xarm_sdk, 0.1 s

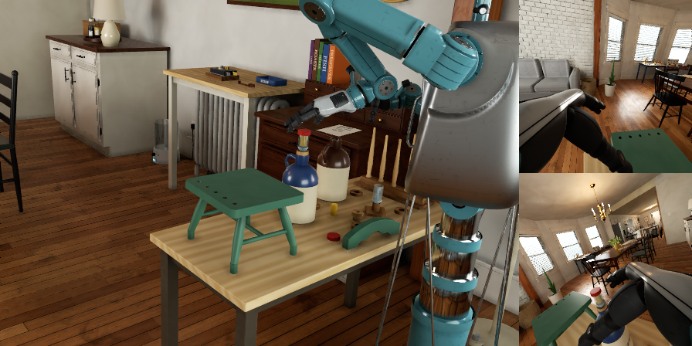R 435 -259 387, 11 90 -43, 99 -6 13, 96, tips 15 -12 123, 21 106 124, 4 103 125. L 397 197 439, 71 -9 -70, -18 -98 -6, 96, tips 15 12 123, 21 -106 124, 4 -106 125. Base. Camera -229 1414 763, 50 -80 -33, -84 -54 5
right.set_servo_cartesian([435.0, -258.6, 387.5, 162.5, -63.5, 102.5])
right.set_gripper_position(850)
right.move_thumb(15.0, -12.0, 123.1)
right.move_index(20.6, 105.6, 124.2)
right.move_middle(4.1, 103.0, 125.3)
left.set_servo_cartesian([397.1, 196.9, 438.7, -175.1, -45.5, -13.9])
left.set_gripper_position(850)
left.move_thumb(15.1, 11.9, 123.1)
left.move_index(21.2, -105.6, 124.3)
left.move_middle(4.1, -106.2, 125.3)
base.move(0.0, 0.0, 0.0)

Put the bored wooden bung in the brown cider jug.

right.set_servo_cartesian([435.0, -258.5, 387.5, 162.5, -63.5, 102.5])
right.set_gripper_position(670)
right.move_index(16.0, 105.6, 124.2)
right.move_middle(5.5, 49.4, 93.1)
left.set_servo_cartesian([397.1, 197.0, 438.7, -175.1, -45.5, -13.9])
